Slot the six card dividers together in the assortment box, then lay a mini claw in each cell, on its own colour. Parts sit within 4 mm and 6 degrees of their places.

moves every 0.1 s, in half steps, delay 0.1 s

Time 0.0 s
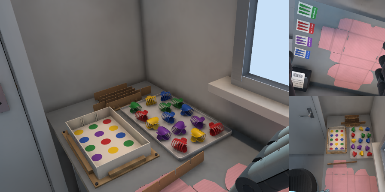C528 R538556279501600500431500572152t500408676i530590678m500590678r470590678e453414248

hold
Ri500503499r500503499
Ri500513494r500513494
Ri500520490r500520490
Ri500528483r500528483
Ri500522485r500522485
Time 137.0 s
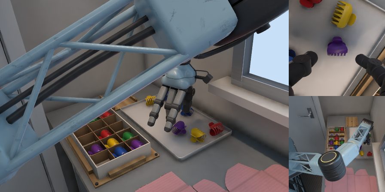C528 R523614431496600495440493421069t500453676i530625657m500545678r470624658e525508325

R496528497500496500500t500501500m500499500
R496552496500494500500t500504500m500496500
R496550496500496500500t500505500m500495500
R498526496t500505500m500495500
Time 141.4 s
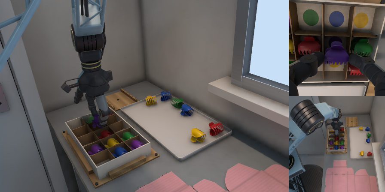C528 R453614435494600505447492584043t500465676i530623659m500532678r470617664e482467348

R500514500
hold
hold
R500500500
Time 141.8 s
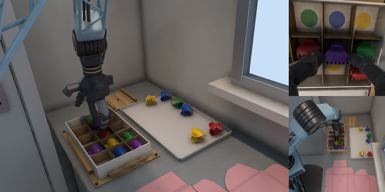C528 R453616435494600505447492585043t500465676i530623659m500532678r470617664e483469350

hold
Rt500501500m500499500r500503497
R500498500t500501500r500501499
Rt500499500m500501500r500501500
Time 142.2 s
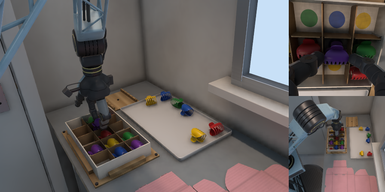C528 R453616435494600505447492585044t500465676i530623659m500532678r470616664e483469350

R500498500
Rt500498500m500501500
Rt500498500m500502500r500501500
R502496499t500496500m500504500r500501499
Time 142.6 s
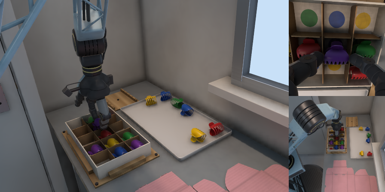C528 R453616435494600505447492585046t500464676i530623659m500533678r470617664e483469350

R502486499t500493500i500501499m500508500r500504497
R513478495t500490500m500510500r500505496
R544478489502500499500t500491500i500502498m500509500r500505496
R579486483501498497500r500505495e531500455
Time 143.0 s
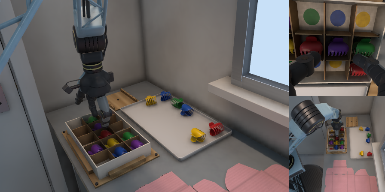C528 R455613434494600506447492585062t500457676i530622659m500542679r470620662e483467348

R609494476501498497500i500503497r500504496
R627498472501498497500r500504496
R633498471503500496500
R633500471502500495500i500504496e543514447
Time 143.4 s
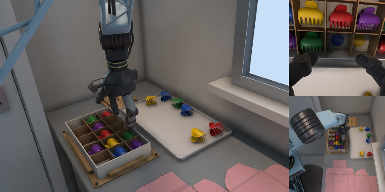C528 R478611429496600507446492584069t500453676i530622660m500545678r470620661e490468338

R633502471502498495500
R633502471
R632500469502500495500
R630500470502500495500e537524457
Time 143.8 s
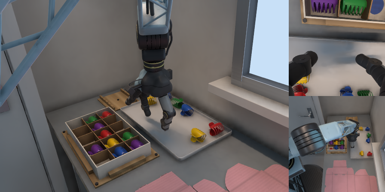C528 R506612423498600508445492583069t500452676i530622659m500545678r470620661e499472327

R629504471502498495500e538530460
R617508474502498495500e536530469
R583510483
R546510490
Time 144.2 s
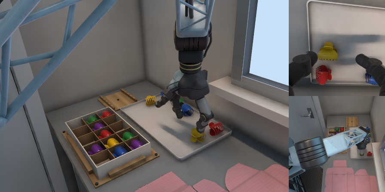C528 R531613418501600509444493583070t500452676i530622659m500545678r470620661e507478319

R519506497
hold
hold
hold
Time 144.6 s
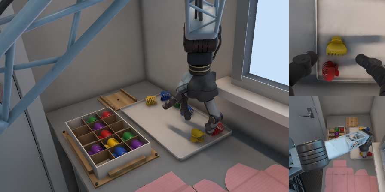C528 R535614417502600509444493583070t500452676i530622659m500545678r470620661e509480318

hold
R501526502t500501500i500503497m500499500
R502548504t500504500m500496500
R502548504t500505500m500495500
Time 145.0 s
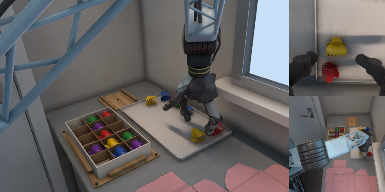C528 R535617417502600509444494582069t500453676i530622660m500545679r470620661e510481319

R501524502t500505500i500503497m500495500
R499508498t500505500m500494500
Rt500505500m500494500
Rt500505500m500494500
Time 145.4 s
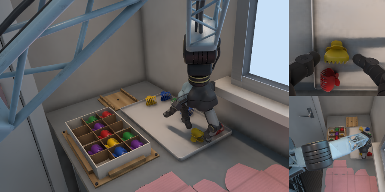C528 R536622417502600509444494583057t500458676i530621661m500539679r470620661e512484321

Rt500505500m500494500
Rt500505500m500494500
Rt500505500m500494500
Rt500506500m500494500
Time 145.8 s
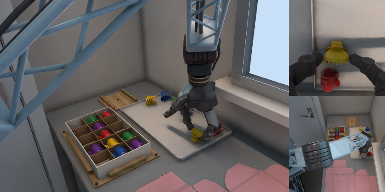C528 R536622417502600509444494583045t500463676i530620661m500532679r470620661e512484321

Rt500501499m500497499
Ri500503497r500504497
R500496500i500502498r500503497
R499480498t500501500r500502498
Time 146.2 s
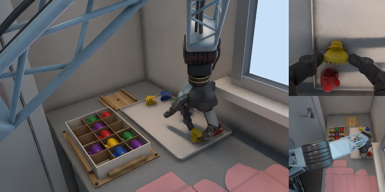C528 R536622417502600509444494583043t500464676i530620661m500530678r470622660e512484321

R496458497e488482481
R484436499r500498501e478468478
R465428506e468458485
R429450523500500500500e462458510
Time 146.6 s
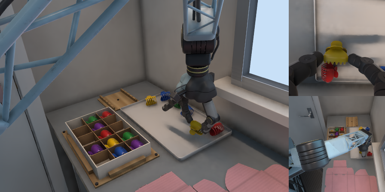C528 R534612417502600509444493583043t500463676i530619662m500530678r470621660e509480318

R397480536e461466533
R379498545500502500500e458472550
R376500547e458476555
R376498547500502500500e456478556
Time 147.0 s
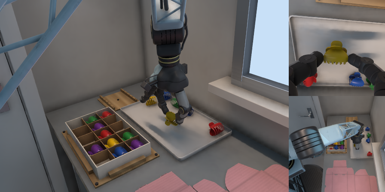C528 R512608425503600510445494583043t500463676i530619662m500530678r470620660e501472323

R377500544e457482557
R377500544e457484557
R378500546501502502500e457488557
R381502544e456492560
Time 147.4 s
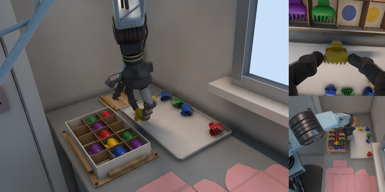C528 R486608434503600509445494584043t500464676i530619662m500530678r470620660e491468335

R388502541500502500500e459496557
R417504531e471500544
R449506519
R481502507
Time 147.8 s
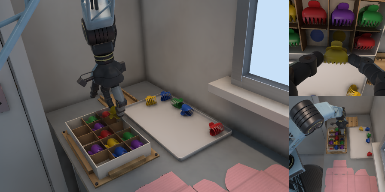C528 R466609442503600509447494584043t500464676i530619662m500530678r470620660e482467347

R494500501
R500500500501500502500
hold
hold
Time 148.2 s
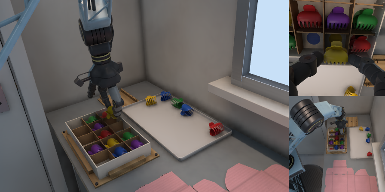C528 R464609442503600509447493584043t500464676i530619662m500530678r470620660e482467348

hold
R500500500498500501500
R501502502496500500500
R499516503495498498500
R499530503
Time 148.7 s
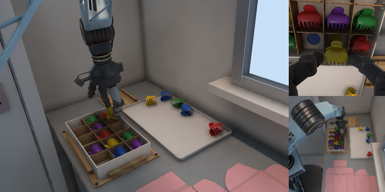C528 R464609442502600508447494584043t500464676i530619662m500530678r470620660e482467349

R500536500
R500528500
R500516500
R500504500
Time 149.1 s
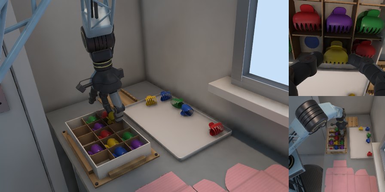C528 R464616443503600507446496584043t500464676i530619662m500530678r470620660e483471353

hold
hold
Ri500503498m500499500
R500498500t500501500i500501499
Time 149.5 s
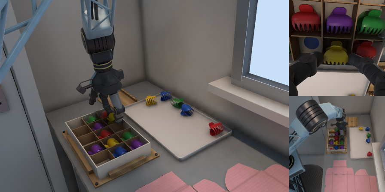C528 R464616443503600507446496584043t500464676i530619662m500530678r470620660e483471354

Rt500499500i500500499m500501500
Ri500499501
Rt500498500i500497503m500501500
R500498500m500501500
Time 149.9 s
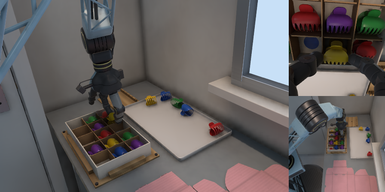C528 R464616443503600507446496584045t500463676i530619662m500531678r470620660e483471353

R501490502498502501500t500496500i500499500m500503500
R504480504498506501500i500504496m500506500r500502499
R518478522500528500500t500498500i500507494r500503498
R533482539501552502500r500503498
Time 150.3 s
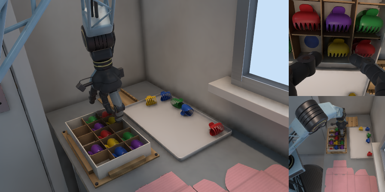C528 R465614443503600506447496585050t500460676i530617663m500534678r470621660e483470353

R549490561502578504500t500501500i500504497r500502498e489512532
R563496571504594503500e489522544
R566500578505602502500i500501499e481524552
R566500581506604499500e477526556
